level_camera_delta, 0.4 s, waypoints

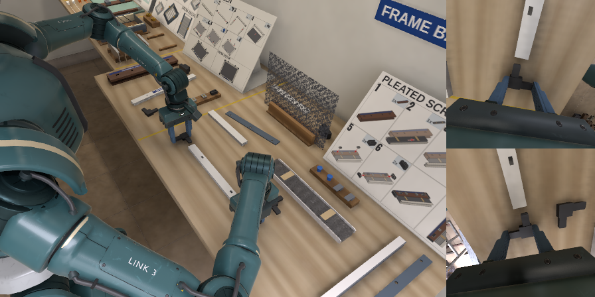R 78 708 449, 1 100 0, 84 -1 54, 47. L -135 708 776, -1 100 0, -84 0 -54, 47. Base. Camera 1577, 0 70 71, 100 -1 0

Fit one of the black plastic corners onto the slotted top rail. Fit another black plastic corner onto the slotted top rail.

R496506504500499501490 L502506494499500499490 B500500500
